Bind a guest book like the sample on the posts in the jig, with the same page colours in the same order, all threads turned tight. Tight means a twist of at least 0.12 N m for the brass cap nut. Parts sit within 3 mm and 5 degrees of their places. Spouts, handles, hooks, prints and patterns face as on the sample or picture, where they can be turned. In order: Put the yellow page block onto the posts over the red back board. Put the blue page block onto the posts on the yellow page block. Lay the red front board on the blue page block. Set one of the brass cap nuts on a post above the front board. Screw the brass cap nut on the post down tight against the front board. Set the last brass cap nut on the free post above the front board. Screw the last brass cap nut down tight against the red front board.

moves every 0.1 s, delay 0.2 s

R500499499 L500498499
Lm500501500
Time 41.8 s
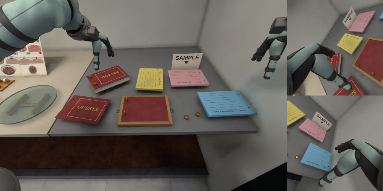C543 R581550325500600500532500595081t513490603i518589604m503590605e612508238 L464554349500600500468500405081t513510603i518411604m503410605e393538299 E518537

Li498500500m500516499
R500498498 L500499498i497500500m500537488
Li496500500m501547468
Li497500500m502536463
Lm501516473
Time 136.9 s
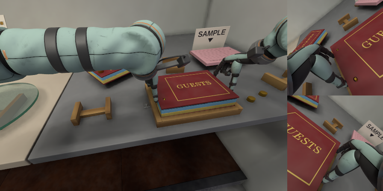C539 R564563338480598496485501599050t508497605i510582605m505536561e611536253 L505563328521598503519499402048t508503604i511420605m505463561e427518283 E506516

R501500499t504498500i502502500e498499502 L496500498t505503500i502496500m500500502
R504498499 L494499498
R506497499t503497500i501501500 L492498497t504503500i501497499m500500501
R506496500 L492496497i500499500
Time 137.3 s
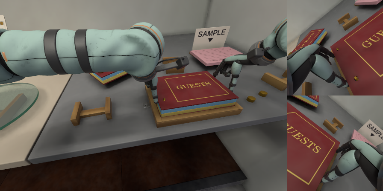C539 R564564338480598496484501599051t510496605i512583605m505536562e611536253 L504564328521598503519499402050t510504604i512418606m505464562e427519283 E506516

R503491500t501500500 L495490499t500500501
R501485499 L496484498500501500500
R505487497 L486481491500506501500
R508492495 L477481486501510503500
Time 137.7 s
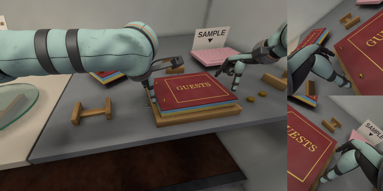C539 R567562339480598496484501599054t513494605i513584605m505536562e611535252 L502562328521598503519499402055t513507604i513415605m505464563e424517282 E506516

R505496496500500500500 L482488489501507502500
hold
L499499499
R500499499
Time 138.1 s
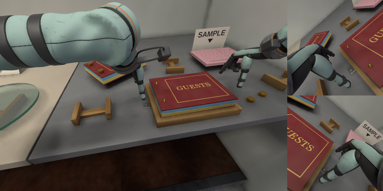C539 R569559338480598496484501599053t513494605i513584605m505536562e612535251 L495556324519598502509500400054t513505605i513415605m505464563e416516279 E506516

hold
hold
R498497498
L498498499
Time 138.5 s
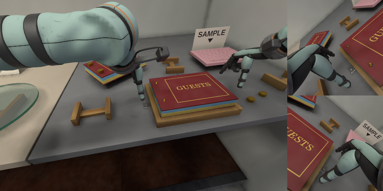C539 R569559338480598496484501599053t513494605i513584605m505536562e612535251 L495556324519598502509500400054t513505605i513415605m505464563e416516279 E506516

R498498499 L498498499
hold
hold
hold
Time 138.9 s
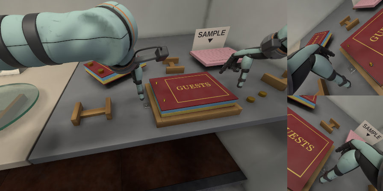C539 R569559338480598496484501599053t513494605i513584605m505536562e612534251 L495556324519598502509500400054t513505605i513415605m505464563e416516279 E506516

R507500495500500501500t499504500i500496500 L480490487500509502500
R515502493t499510500i500491500 L460482475501518504500
R517502491500500501500t500511500i500490500 L452480470502521504500
R518503491500500501500t500509499i500490499 L451480470501521504500
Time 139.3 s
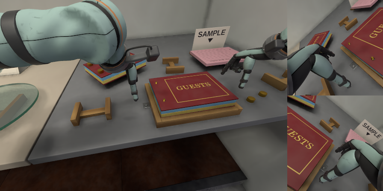C539 R571560337479598495484501599049t513497605i513581606m505536562e612535250 L489553320517599500500500400054t513505605i513415605m505464563e411516277 E506516

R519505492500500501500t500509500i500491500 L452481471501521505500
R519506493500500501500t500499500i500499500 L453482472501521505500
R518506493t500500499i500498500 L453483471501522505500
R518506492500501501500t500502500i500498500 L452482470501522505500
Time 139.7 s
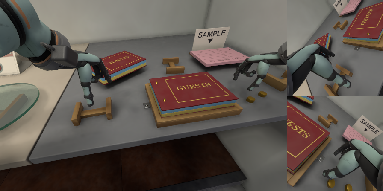C539 R580562334477597496484501599031t513509605i513569605m505536562e617536245 L468546308511599499469503405054t513506605i513415605m505464563e390519263 E506516

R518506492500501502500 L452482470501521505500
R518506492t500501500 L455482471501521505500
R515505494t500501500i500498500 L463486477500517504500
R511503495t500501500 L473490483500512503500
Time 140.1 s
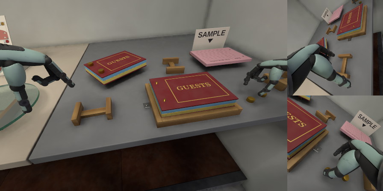C539 R588566331475597496485500599029t513510605i513567605m505536562e621538240 L448539296504600500440502420054t513506605i513415605m505464563e375522243 E506516

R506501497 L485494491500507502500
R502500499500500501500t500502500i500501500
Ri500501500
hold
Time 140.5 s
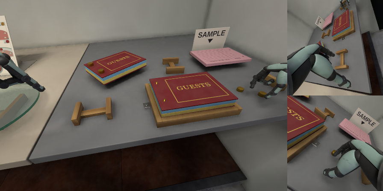C539 R592567330474597496485500599028t513511605i513566605m505536562e622539237 L438536291500600501428500430054t513506605i513415605m505464563e371524232 E506516

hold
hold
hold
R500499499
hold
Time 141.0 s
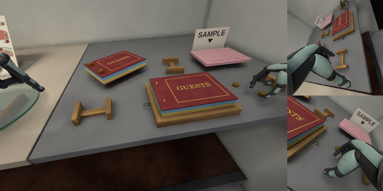C539 R592567330474596496485500599027t513512605i513567605m505536562e622539237 L438536291500600500428500430054t513506605i513415605m505464563e371524232 E506516

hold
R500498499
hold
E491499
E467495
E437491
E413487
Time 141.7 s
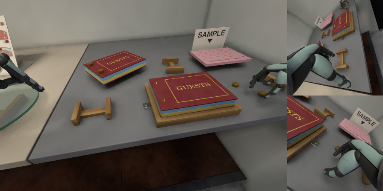C539 R591567330474596496484500599027t513512605i513567605m505536562e622539238 L437536290500600500429500430054t513506605i513415605m505464563e371524231 E506516

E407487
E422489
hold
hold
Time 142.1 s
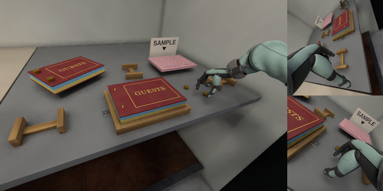C535 R550569354477596487453500588027t513512605i513567605m505536562e610540277 L418537266500600500456500410054t513506605i513415605m505464563e375526188 E485513

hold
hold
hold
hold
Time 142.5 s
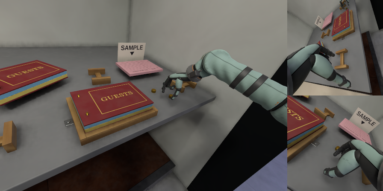C533 R536570359478596485443500582027t513512605i513567605m505536562e603541289 L414538257500600500466500406054t513506605i513415605m505464563e379526174 E478512

hold
R510498512501500500500
R520498525
R523498529500499499500
R522498527
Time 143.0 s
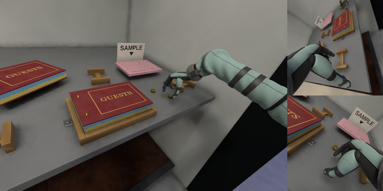C533 R538570363478597485443500582027t513512605i513567605m505536562e602542290 L414538256500600500466500406054t513506605i513415605m505464563e379527174 E478512

R514498516501500500500
R505498505
hold
hold
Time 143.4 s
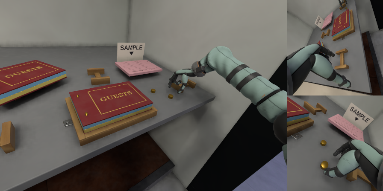C534 R546570372479597485442500582027t513512605i513567605m505536562e596544294 L414538256500600500466500406054t513506605i513415605m505464563e379526174 E478512

R498506497t500503500i500497500
R497515496t500505500i500495500
R497516496i500495500
R497513497t500505500i500495500
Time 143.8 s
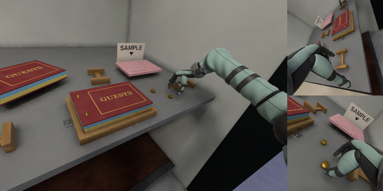C533 R545572372479597486443500582025t513513605i513566605m505536562e597544294 L414538256500600500466500406054t513506605i513415605m505464563e379526174 E478512

R497509497t500504500i500494500e499502501
R498505497t500504500i500494500
Rt500504500i500494500
Rt500504500i500494500
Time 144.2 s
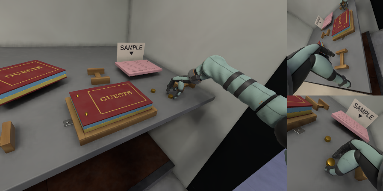C534 R544578371479597486443500582016t513519605i513558606m505536562e599546293 L414538256500600500466500406054t513506605i513415605m505464563e379526174 E478512

R501498499t499505500i500494500
Rt500502500i500499500
Rt500505499i501494498
Rt501510497i502489496m500500498
